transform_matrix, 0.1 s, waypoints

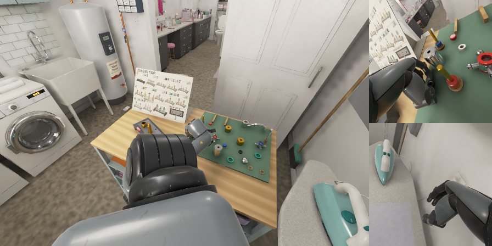R 527 -238 1109, 0 0 -100, 98 18 0, 34, tips 17 21 123, 26 72 125, 6 72 125, -15 72 121. L 251 639 889, -1 0 -100, -3 -100 0, 9, tips 17 -28 108, 25 -63 109, 6 -44 75, -13 -40 67. Base. Head 77 43. Camera 69 81 1550, 17 72 -68, 97 -23 0
right matrix: -0.180 0.984 0.000 0.527 0.984 0.180 -0.003 -0.238 -0.003 -0.001 -1.000 1.109; gripper: 0.034; thumb: 0.017 0.021 0.123; index: 0.026 0.072 0.125; middle: 0.006 0.072 0.125; ring: -0.015 0.072 0.121
left matrix: 0.999 -0.035 -0.006 0.251 -0.035 -0.999 -0.001 0.639 -0.006 0.001 -1.000 0.889; gripper: 0.009; thumb: 0.017 -0.028 0.108; index: 0.025 -0.063 0.109; middle: 0.006 -0.044 0.075; ring: -0.013 -0.040 0.067
base: 0.000 0.000 0.000
head: 1.339 0.743

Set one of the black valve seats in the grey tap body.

right matrix: -0.180 0.984 -0.008 0.527 0.984 0.180 -0.002 -0.238 0.000 -0.008 -1.000 1.109; gripper: 0.035; thumb: 0.017 0.022 0.124; index: 0.026 0.073 0.125; middle: 0.006 0.072 0.124
left matrix: 0.999 -0.043 -0.004 0.251 -0.043 -0.999 -0.002 0.639 -0.004 0.002 -1.000 0.903; gripper: 0.004; thumb: 0.018 -0.031 0.106; index: 0.025 -0.060 0.107; middle: 0.006 -0.044 0.070; ring: -0.013 -0.040 0.062
head: 1.330 0.743
